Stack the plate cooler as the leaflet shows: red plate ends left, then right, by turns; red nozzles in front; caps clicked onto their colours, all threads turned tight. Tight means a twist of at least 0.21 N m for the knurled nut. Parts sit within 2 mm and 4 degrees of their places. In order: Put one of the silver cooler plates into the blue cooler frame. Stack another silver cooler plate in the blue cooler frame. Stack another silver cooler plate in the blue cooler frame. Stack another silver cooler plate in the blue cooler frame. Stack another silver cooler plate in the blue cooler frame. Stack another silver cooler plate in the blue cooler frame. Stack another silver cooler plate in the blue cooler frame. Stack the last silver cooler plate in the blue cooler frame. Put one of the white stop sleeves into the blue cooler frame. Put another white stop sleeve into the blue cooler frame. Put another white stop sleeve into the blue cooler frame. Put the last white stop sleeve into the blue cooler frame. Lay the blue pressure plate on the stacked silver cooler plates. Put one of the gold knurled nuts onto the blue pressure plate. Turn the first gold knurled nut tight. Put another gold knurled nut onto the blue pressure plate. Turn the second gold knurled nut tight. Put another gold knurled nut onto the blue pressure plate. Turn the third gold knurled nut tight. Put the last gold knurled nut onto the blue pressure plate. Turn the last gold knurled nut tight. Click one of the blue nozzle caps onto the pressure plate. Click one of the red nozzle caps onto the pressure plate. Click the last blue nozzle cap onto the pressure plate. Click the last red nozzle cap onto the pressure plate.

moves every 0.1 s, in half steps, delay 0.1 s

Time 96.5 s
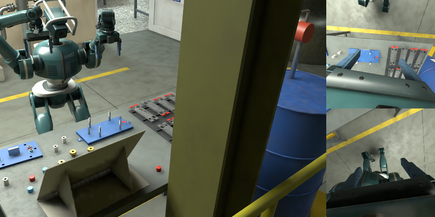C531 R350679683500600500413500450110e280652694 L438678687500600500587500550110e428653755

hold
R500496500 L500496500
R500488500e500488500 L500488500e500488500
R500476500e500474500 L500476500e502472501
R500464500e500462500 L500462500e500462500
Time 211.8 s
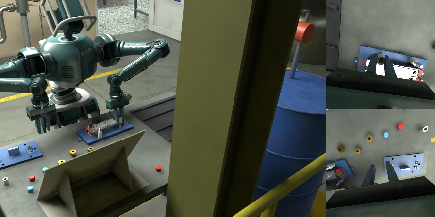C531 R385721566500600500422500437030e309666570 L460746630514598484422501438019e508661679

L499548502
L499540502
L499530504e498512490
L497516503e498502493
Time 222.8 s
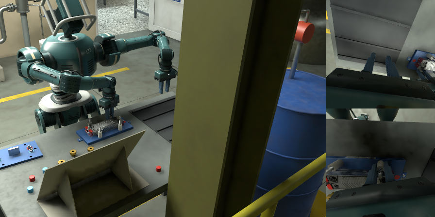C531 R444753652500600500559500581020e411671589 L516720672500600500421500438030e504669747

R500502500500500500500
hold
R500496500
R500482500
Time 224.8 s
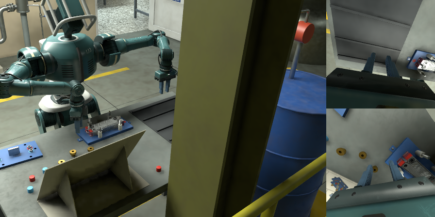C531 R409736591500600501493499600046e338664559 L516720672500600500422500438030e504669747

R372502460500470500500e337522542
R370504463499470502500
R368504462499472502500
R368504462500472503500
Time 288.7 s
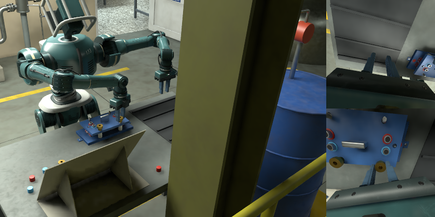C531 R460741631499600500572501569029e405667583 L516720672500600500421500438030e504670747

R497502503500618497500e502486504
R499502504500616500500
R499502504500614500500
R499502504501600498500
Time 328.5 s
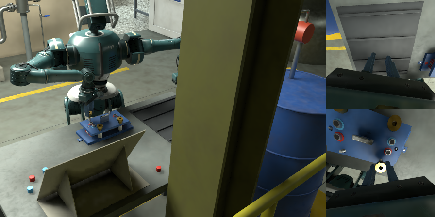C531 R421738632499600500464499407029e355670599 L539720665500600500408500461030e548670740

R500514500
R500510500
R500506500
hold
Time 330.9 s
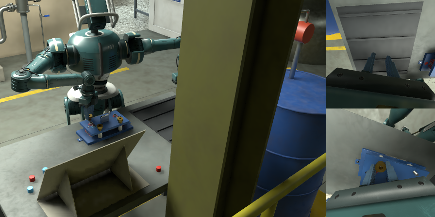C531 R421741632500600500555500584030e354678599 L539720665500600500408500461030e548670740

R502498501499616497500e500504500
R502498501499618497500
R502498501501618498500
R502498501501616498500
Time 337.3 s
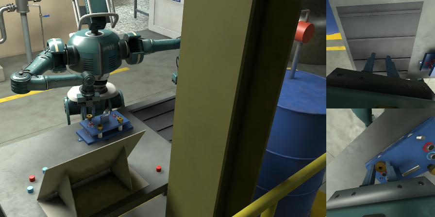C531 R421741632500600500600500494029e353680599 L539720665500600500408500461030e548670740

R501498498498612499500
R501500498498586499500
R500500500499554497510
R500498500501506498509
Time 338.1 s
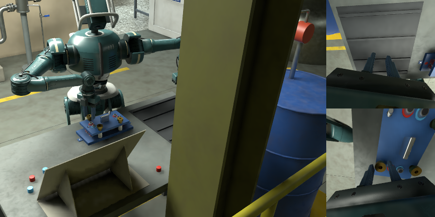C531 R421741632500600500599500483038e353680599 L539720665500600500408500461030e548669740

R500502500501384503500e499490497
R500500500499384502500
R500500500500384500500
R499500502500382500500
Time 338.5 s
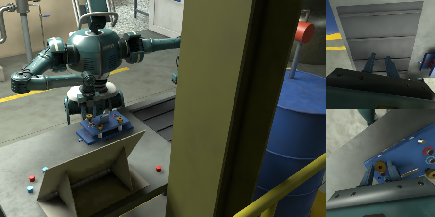C531 R421741632500600500576500565038e353678599 L539720665500600500408500461030e548669740

R500500500499382502500e503486499 Le498500499
R500500500499382502500
R500498500501384503500
R500498500502384501500
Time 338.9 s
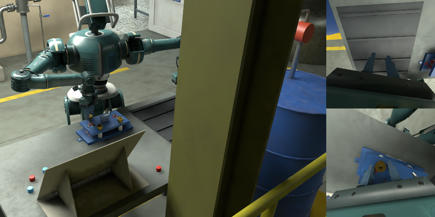C531 R421741632500600500508500600038e354676598 L539720665500600500408500461030e548669740

R500500500500384500500e502488501
R500500500499384502500 Le502508501
R500500500499382502500
R500502500502384501500
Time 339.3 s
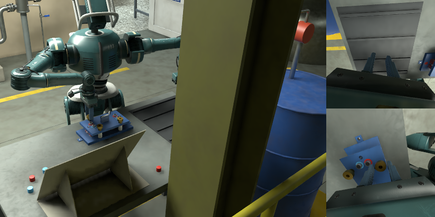C531 R421741632500600500421500561038e354675598 L539720666500600500408500461030e548671740

R500500500502384501500
R500500500499384502500e503490499
R500500500499384502500
R502500501500382500500
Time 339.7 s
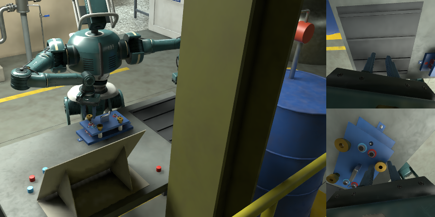C531 R421741632500600500403500478038e354673598 L539720665500600500408500461030e548670740

R500500500502384501500
R500500500499384502500e504486500
R500500500499384502500
R500500500499382502500
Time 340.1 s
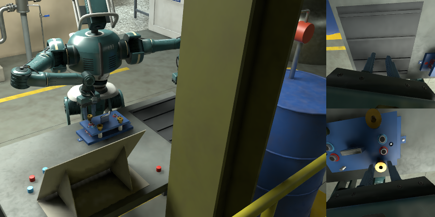C531 R421741632500600500456500410038e355671598 L539720665500600500408500461030e548670740

R500500500500388500500
R500500500500412500500
R500500500499442502500
R500500500499470502500
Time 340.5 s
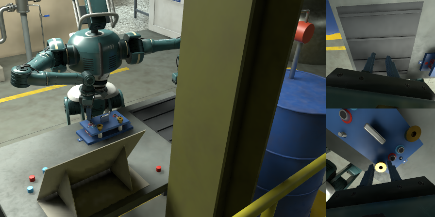C531 R421741632500600500520500402038e355671598 L539720665500600500408500461030e548670740

R500500500500490500500
hold
hold
R500500500500526500488
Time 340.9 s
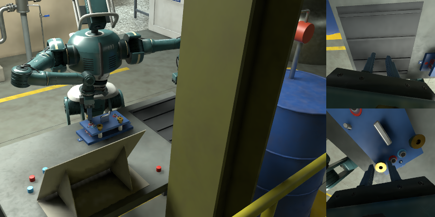C531 R421741632500600500525500403038e355671599 L539720665500600500408500461030e548670740

R500500500500554500500e498500499
R500500500501582498500
R500500500501604498500
R500500500501616498500e502500501
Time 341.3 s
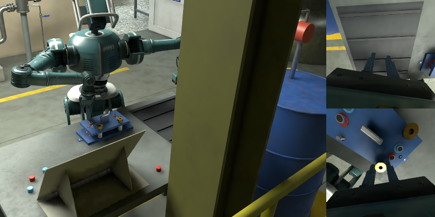C531 R421741632500600500468500405030e354672599 L539720665500600500408500461030e548671740

R499500502500618500496
R499500502501616498500
R501500503501618498500
R501500503501616498500e500502500
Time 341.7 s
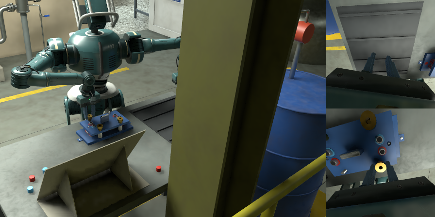C531 R421741632500600500410500456030e354673598 L539720665500600500408500461030e548670740

R501500503501616498500
R501500503501616498500
R501500503501616498500
R501500503502616496500
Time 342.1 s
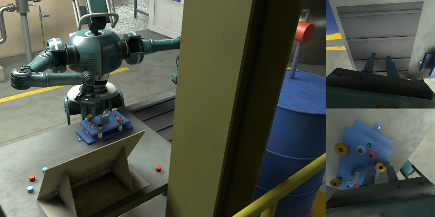C531 R421741632499600500409499541030e354675598 L539720665500600500408500461030e548670740

R502500501500618496500e499502502
R502500501499618497500
R502500501501618498500
R502500501501618498500
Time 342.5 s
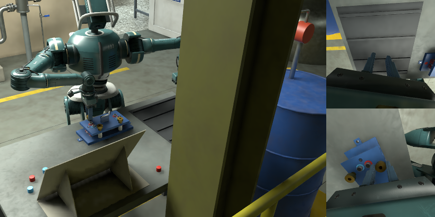C531 R421741632500600500486500599030e354676599 L539720665500600500408500461030e548670740

R502500501499616497500e500508500
R502500501499618497500
R503500499501616498500
R503500499501618498500e500502500
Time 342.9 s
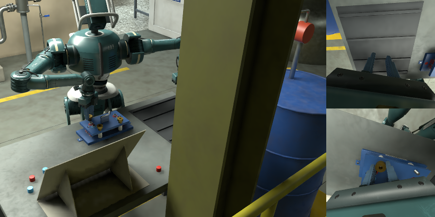C531 R421741632500600500567500574030e353678599 L539720665500600500408500461030e548670740

R503500499499618497500
R503500499499618497500
R503500499501618498500
R501500498501616498500
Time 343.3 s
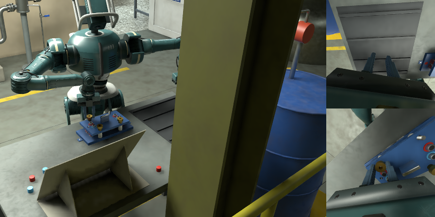C531 R421741632500600500600500505030e353680599 L539720665500600500408500461030e548670740

R501500498501612498500e499504502
R501500498499590497500
R500500500498556499510
R500500500500506500508
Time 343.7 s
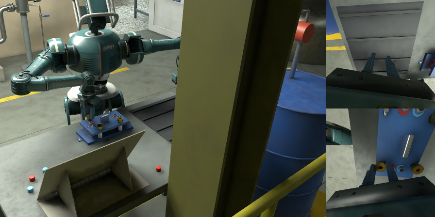C531 R421741632500600500576500435035e353681599 L539720665500600500408500461030e548670740

R500500500500458500500
R500500500500420500500
R500500500500396500500
R500500500499384502500e501486498
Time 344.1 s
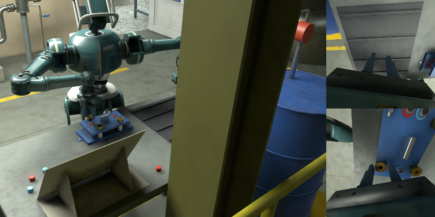C531 R421741632500600500598500482038e353681599 L539720665500600500408500461030e548670740

R500500500499382502500
R500500500499384502500
R500500500502384501500
R500500500502384501500e500488500
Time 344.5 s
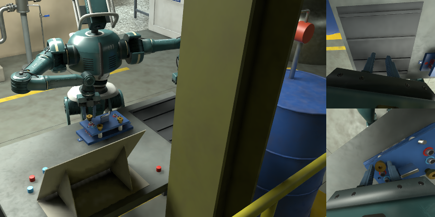C531 R421741632500600500576500565038e353679599 L539720665500600500408500461030e548670740

R500500500499382502500
R500498500497384501500
R500500500500384500500
R500500500502382501500
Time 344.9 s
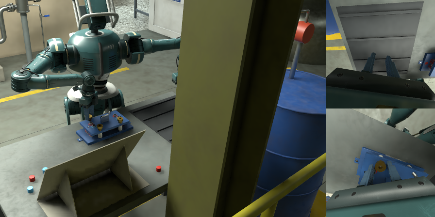C531 R421741632500600500497500600038e354677599 L539720665500600500408500461030e548670740

R500500500499384502500e504486500
R500500500499382502500
R502500501500384500500
R500500500502384501500
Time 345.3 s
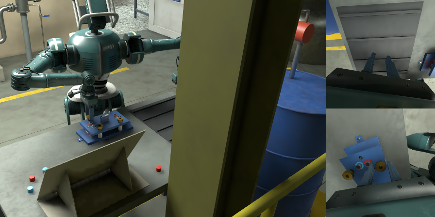C531 R421741632500600500428500570038e354675598 L539720665500600500408500461030e548670740

R500500500499384502500
R500500500499384502500e504486500
R500500500499384502500
R500498500500384500500
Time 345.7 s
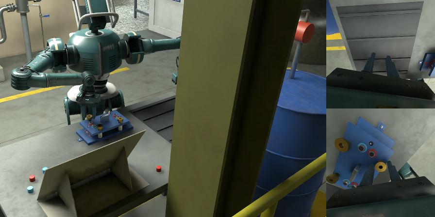C531 R421741632500600500401500489038e355673598 L539720665500600500408500461030e548670740

R500500500502382501500
R500500500499382502500
R500500500499384502500e504490500
R500500500499384502500
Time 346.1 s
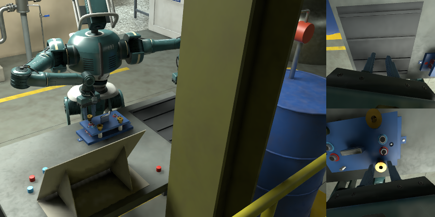C531 R421741632500600500456500410038e355672599 L539720665500600500408500461030e548670740

R500500500500390500500
R500500500500412500500
R500500500499440502500
R500500500499470502500
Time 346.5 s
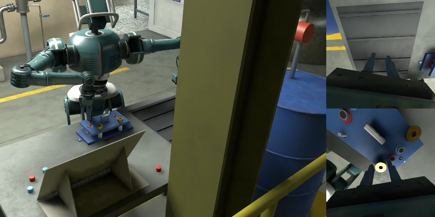C531 R421741632500600500517500401038e355671599 L539720665500600500408500461030e548670740

hold
hold
R500500500500526500488
R500500500501554498500e497496501
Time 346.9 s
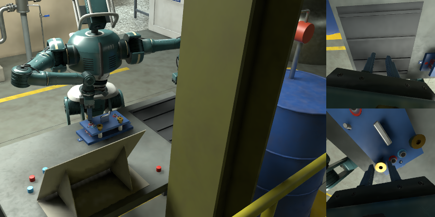C531 R421741632500600500517500402037e355671598 L539720665500600500408500461030e548670740

R500500500501582498500
R500500500500604500500
R499500502500614500500
R499500502501616498500e496504500
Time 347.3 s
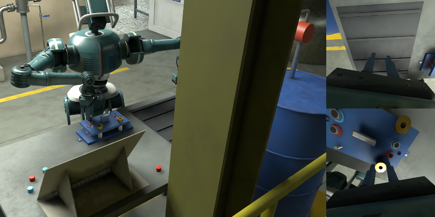C531 R421741632500600500447500415029e355672598 L539720665500600500408500461030e548670740

R499500502501618498500
R501500503501616498500
R501500503501616498500
R501500503501618498500e498504499
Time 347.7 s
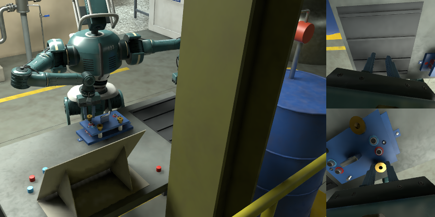C531 R421741632500600500401500487029e354674598 L539720665500600500408500461030e548671740

R501500503502618496500
R501500503502616496500
R503500503501616498500
R503500503501616498500e498506499
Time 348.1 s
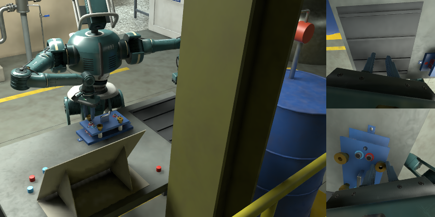C531 R421742632500600500428500569029e354675599 L539720665500600500408500461030e548670740

R504500502499616497500
R504502502499616497500
R504502502499618497500e499506497
R504502502499618497500
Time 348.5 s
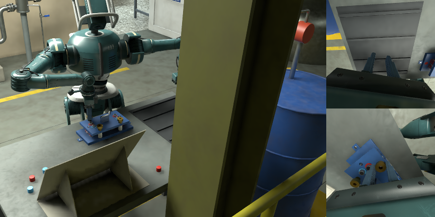C531 R421742632500600500507500600029e354677599 L539720665500600500408500461030e548670740

R502502501501618498500
R503500499501616498500
R503502499499616497500e500506500
R503502499499616497500
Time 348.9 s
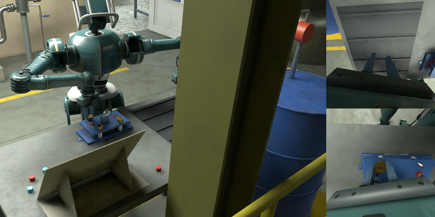C531 R421742632499600500575500566029e354679599 L539720665500600500408500461030e548671740

R503502499499618497500
R503502499501618498500
R501500498501616498500e499504502
R501500498499612497500
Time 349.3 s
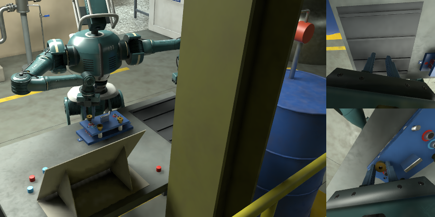C531 R421742632500600501599500483029e353680599 L539720665500600500408500461030e548671740

R501502498499590497500
R501502498500556500510
R500500500500506500508
R500500500500458500500
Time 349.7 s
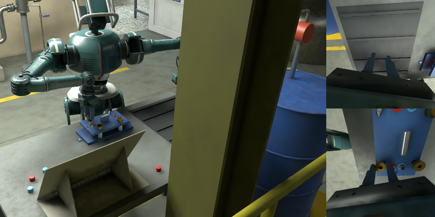C531 R421742632500600500577500437039e353682599 L539720665500600500408500461030e548670740

R500500500500420500500
R500500500500394500500e498488499
R500500500500384500500
R500500500499384502500
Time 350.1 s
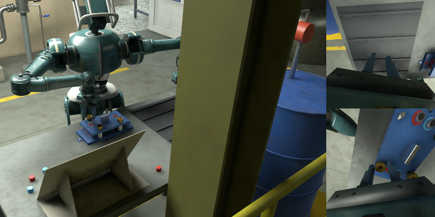C531 R421742632500600500600500504037e353680599 L539720665500600500408500461030e548670740

R500500500499382502500
R500500500500382500500e500486500
R500500500500382500500
R500500500499382502500
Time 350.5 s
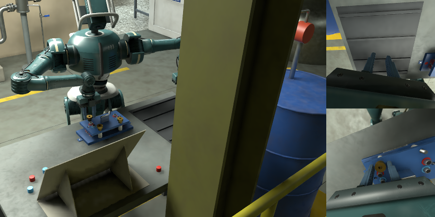C531 R421742632500600500560500580037e353678599 L539720665500600500408500461030e548670740

R500500500499382502500
R500500500500384500500
R500500500500384500500e500488500
R500500500499382502500
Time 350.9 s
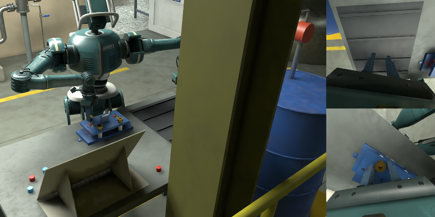C531 R421742632500600500487500599037e354676599 L539720665500600500408500461030e548670740

R500500500499384502500
R500500500500384500500
R500500500500382500500
R500500500499382502500e504486500
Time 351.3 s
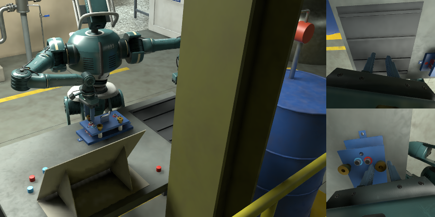C531 R421742632501600500415501553037e354675599 L539720665500600500408500461030e548670740

R500500500499382502500
R500498500499384502500
R500500500499384502500
R500500500501384503500
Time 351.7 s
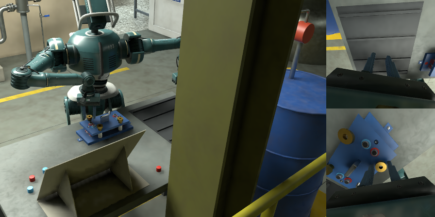C531 R421742632500600500410500457037e354673598 L539720665500600500408500461030e548670740

R500500500501384503500
R500500500500384500500e504486502
R500500500500382500500
R500500500499390502500
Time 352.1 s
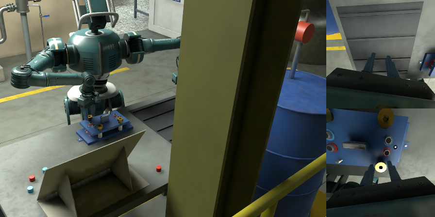C531 R421742632500600500465500406037e355671599 L539720665500600500408500461030e548670740

R500500500499416502500
R500500500500446500500
R500500500500474500500
R500500500500492500500
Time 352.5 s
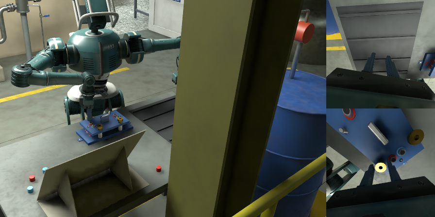C531 R421742632500600500520500402037e355671598 L539720665500600500408500461030e548670740

hold
hold
R500500500500526500488
R500500500500554500500
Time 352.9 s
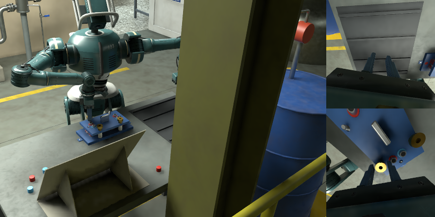C531 R421742632500600500514500401036e355671598 L539720665500600500408500461030e548670740

R500500500501582498500
R499500502501606498500e497502501
R499500502501616498500
R499500502500616500500
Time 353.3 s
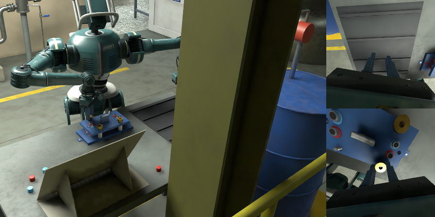C531 R421742632501600500453500412029e354672599 L539720665500600500408500461030e548671740

R499500502501616498500
R501500503501616498500e498506499
R501500503501618498500
R501500503501612498500
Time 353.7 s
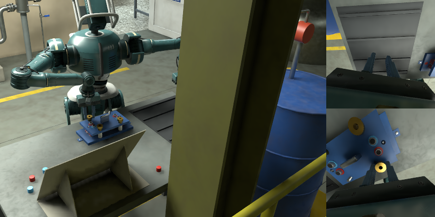C531 R421742632500600499402500480029e354674599 L539720665500600500408500461030e548671740

R501500503501584498500
R503500503501556498500e496502498
R503500503501542498500 Le500494500
R503500503501538498500
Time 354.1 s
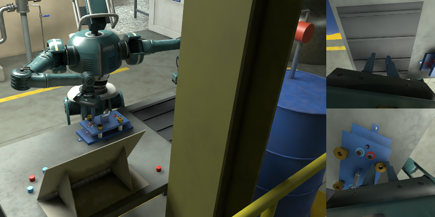C531 R421742632499600499407500537029e354674598 L539720665500600500408500461030e548671740

R503500503502538496500
R503500503502544496500
R502500501501572498500
R502500501501600498500
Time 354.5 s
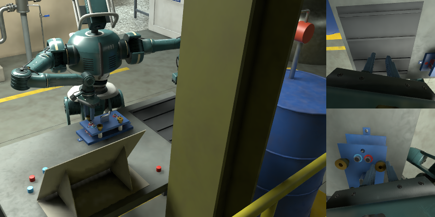C531 R421742632500600500425500566029e354675598 L539720665500600500408500461030e548670740

R502500501501612498500
R502500501501612498500e500506500
R500500500499584497500
R500500500499556497500
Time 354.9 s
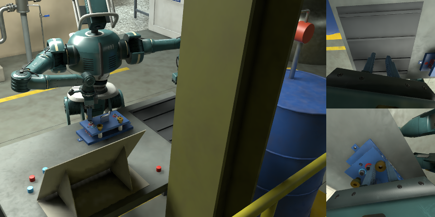C531 R421742632500600500495500600029e354677599 L539720665500600500408500461030e548670740

R500500500500542500500
R500500500500538500500
R502500501500538500500
R502500501500544500500
